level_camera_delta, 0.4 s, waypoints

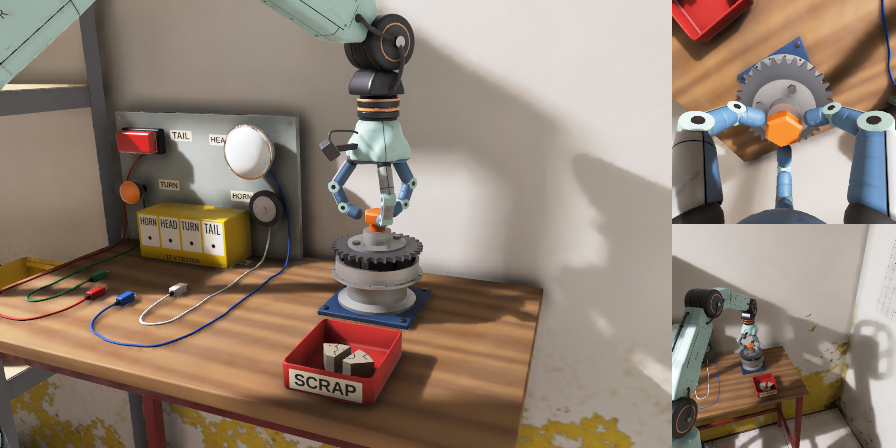R 59 230 814, 0 100 0, -15 0 99, 46, tips 0 -31 132, 27 16 133, -27 16 132. Camera 365, 0 28 96, 100 1 0

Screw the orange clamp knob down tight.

R500500500500391500486t500510500i490494500m510494500
